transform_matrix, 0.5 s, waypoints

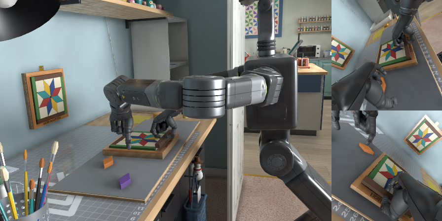R 397 98 928, 0 1 -100, 100 3 0, 7, tips 18 31 107, 18 61 108, 7 45 62, -10 42 56, -22 42 51. L 466 288 978, 0 0 -100, -42 91 0, 47, tips 15 -5 124, 15 -90 124, 6 -43 74, -10 -40 66, -21 -39 60. Base. Camera 56 1191 1302, 28 -93 -22, -96 -28 -4
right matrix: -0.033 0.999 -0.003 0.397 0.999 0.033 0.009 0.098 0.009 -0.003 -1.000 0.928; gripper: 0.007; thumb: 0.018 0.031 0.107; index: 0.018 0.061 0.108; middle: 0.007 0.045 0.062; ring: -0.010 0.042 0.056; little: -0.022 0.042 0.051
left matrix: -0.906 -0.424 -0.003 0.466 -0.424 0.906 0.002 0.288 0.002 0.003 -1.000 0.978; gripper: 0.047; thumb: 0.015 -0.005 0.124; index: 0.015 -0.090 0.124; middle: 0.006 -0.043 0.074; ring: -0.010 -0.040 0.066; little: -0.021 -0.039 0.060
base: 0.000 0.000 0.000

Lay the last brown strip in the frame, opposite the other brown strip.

right matrix: -0.033 0.999 -0.004 0.396 0.999 0.033 0.009 0.098 0.009 -0.003 -1.000 0.921; gripper: 0.000; thumb: 0.018 0.040 0.102; index: 0.020 0.051 0.103; ring: -0.011 0.042 0.057; little: -0.021 0.041 0.052
left matrix: -0.906 -0.423 -0.003 0.466 -0.423 0.906 0.001 0.289 0.002 0.003 -1.000 0.978; thumb: 0.016 -0.005 0.124; index: 0.016 -0.090 0.124; ring: -0.010 -0.041 0.065; little: -0.022 -0.039 0.059
